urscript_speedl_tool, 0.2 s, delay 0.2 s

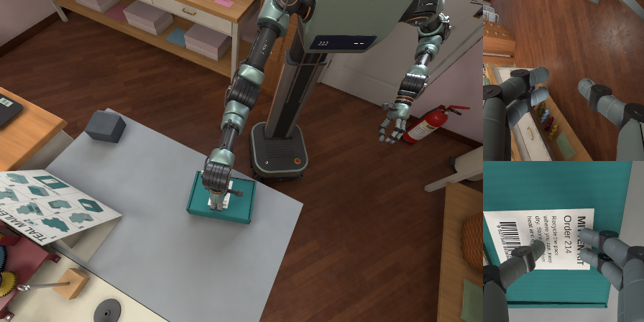R -31 812 239, 0 100 3, -16 3 -99, 35, tips 0 -28 145, 12 24 146, -12 25 146. L 662 747 489, -28 59 -75, -6 77 63, 30, tips 0 24 145, 12 -23 147, -12 -23 147. Base. Camera 914, 6 90 44, 100 -7 0

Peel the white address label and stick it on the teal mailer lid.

speedl(in_tool([0.000, 0.000, 0.000, 0.00, 0.00, 0.00]), a=5) # right
rq_move(162) # right
set_thumb([0.000, 0.000, 0.000]) # right
set_index([0.000, 0.005, 0.000]) # right
set_middle([0.000, 0.008, 0.001]) # right
speedl(in_tool([0.000, 0.000, 0.000, 0.00, 0.00, 0.00]), a=5) # left
rq_move(194) # left
set_thumb([0.000, 0.000, 0.000]) # left
set_index([0.000, 0.000, 0.000]) # left
set_middle([0.000, 0.000, 0.000]) # left
set_base([0.000, 0.000, 0.00])
